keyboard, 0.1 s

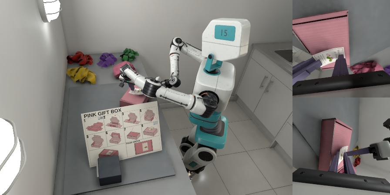R 33 938 1225, -78 56 27, -53 -83 19, 17. L -47 948 1270, 16 89 43, -94 0 34, 0. Base. Camera 1932, 4 63 78, 100 -6 0

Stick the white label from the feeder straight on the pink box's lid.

-
